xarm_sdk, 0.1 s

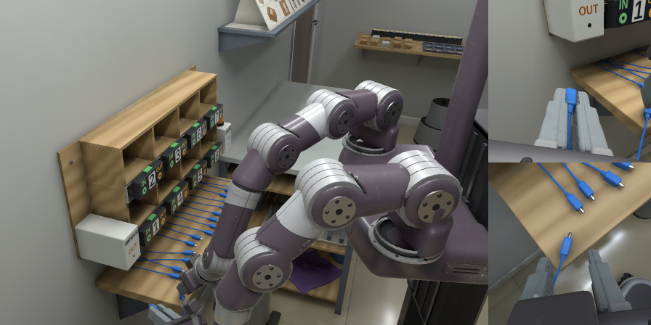R 498 0 66, 40 -43 -81, -70 -71 4, 42. L 552 125 95, 76 -63 -14, -64 -71 -30, 12. Base. Camera 325 837 902, 4 -87 -48, -100 -7 3
right.set_servo_cartesian([498.1, -0.2, 66.0, 177.3, -35.9, -42.9])
right.set_gripper_position(378)
left.set_servo_cartesian([551.8, 125.2, 95.2, -114.8, -71.0, -106.0])
left.set_gripper_position(107)
base.move(0.0, 0.0, 0.0)

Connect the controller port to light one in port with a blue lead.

right.set_servo_cartesian([496.2, 2.3, 64.1, 178.8, -35.0, -46.7])
left.set_servo_cartesian([551.7, 124.8, 95.3, -114.7, -70.9, -106.2])
left.set_gripper_position(3)
base.move(0.0, -0.1, 0.0)
